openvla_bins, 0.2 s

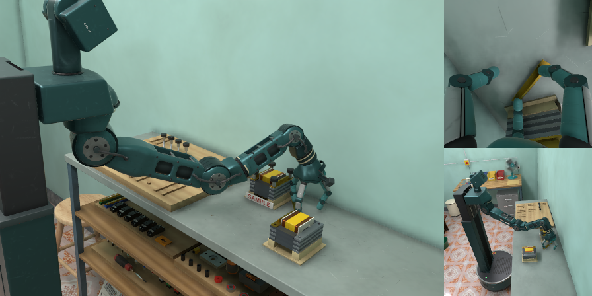R 263 180 1344, -4 93 36, -100 -4 -1, 79, tips 0 -45 152, 43 25 152, -42 24 152. Base. Camera 665, 5 -93 -36

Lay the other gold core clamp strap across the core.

129 124 126 128 128 128 111 128 128 128 128 128 128 128 128 128 128 128 128
